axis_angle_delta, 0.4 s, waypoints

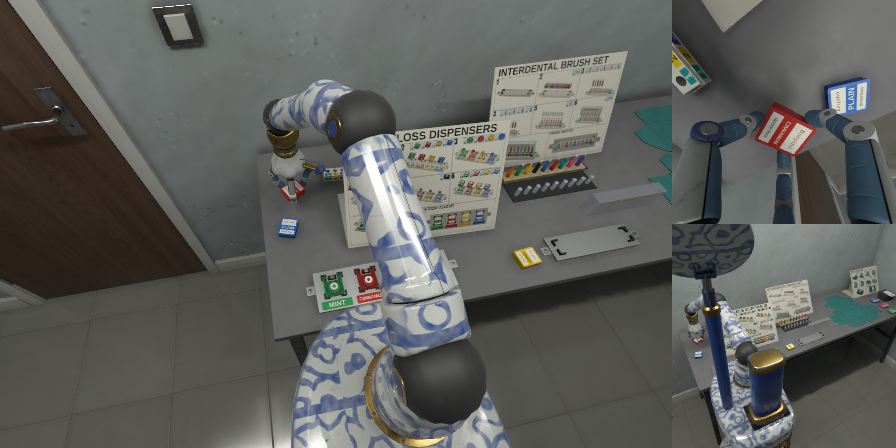R 623 155 68, 1 0 -100, -48 88 -1, 52, tips 0 -33 146, 31 18 146, -29 16 146. Base. Head -10 57. Camera 9 139 798, 54 -10 -83, -17 -98 0

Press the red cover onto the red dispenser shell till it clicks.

position: -8.3 -1.7 1.1; rotation: 0.01 0.01 -1.00 29.6; gripper: 3.7; thumb: 0.0 0.8 -0.2; index: -1.1 -0.6 -0.3; middle: 1.1 -0.6 -0.4
base: 0.0 0.0 0.0
